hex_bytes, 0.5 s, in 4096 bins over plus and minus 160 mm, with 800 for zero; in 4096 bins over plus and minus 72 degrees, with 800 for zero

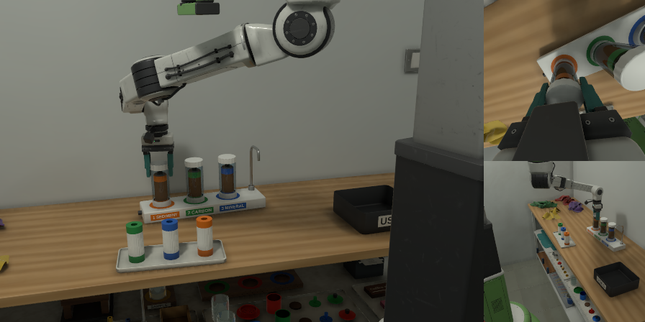R -264 464 1462, 0 100 0, 100 0 7, 58. Base. Camera 613, 0 28 96, 100 2 0

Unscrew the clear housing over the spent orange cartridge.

7FE7F77FA8007FC1747AE800800800
